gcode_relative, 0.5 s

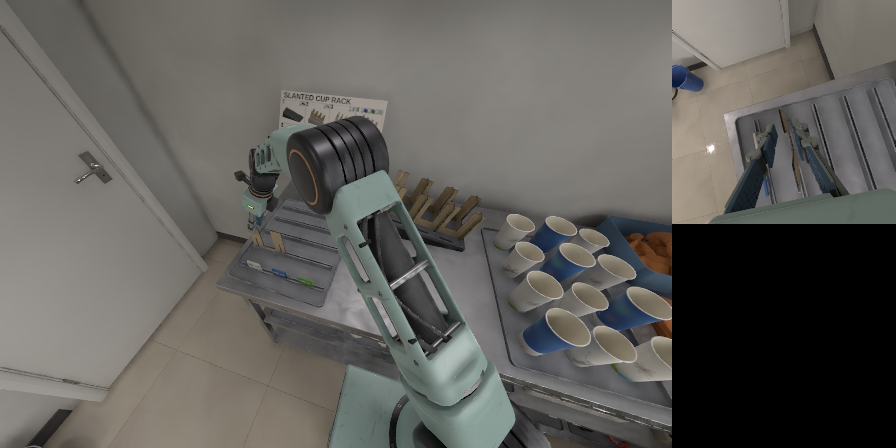R 414 572 1011, 2 37 -93, 100 -3 0, 27. Base. Head 17 47. Camera -4 159 1570, 65 20 -73, 29 -96 0

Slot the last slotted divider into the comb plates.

G91 G1 X-0.1 Y0.1 Z-10.8
